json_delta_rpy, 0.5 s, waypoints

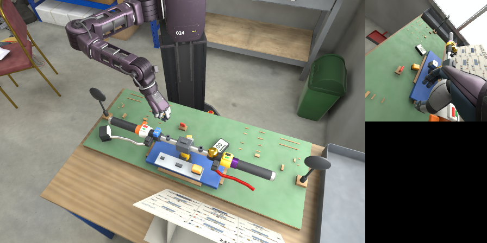R 482 -163 1010, -8 -22 -97, 68 70 -22, 38, tips 13 14 104, 20 65 105, 5 65 105, -9 34 55, -18 32 50. Base. Camera 1063 -110 1725, -59 4 -80, 12 99 -5

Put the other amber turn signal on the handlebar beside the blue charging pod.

{"arm": {"position": {"x": 47.9, "y": 114.3, "z": -65.9}, "rotation": {"roll": -4.4, "pitch": -4.0, "yaw": 37.0}, "thumb": {"thumb_x": 0.1, "thumb_y": -0.3, "thumb_z": 0.0}, "index": {"index_x": 0.0, "index_y": 0.1, "index_z": 0.0}, "middle": {"middle_x": 0.0, "middle_y": 0.1, "middle_z": 0.0}, "little": {"little_x": 0.6, "little_y": 0.2, "little_z": -0.6}}}
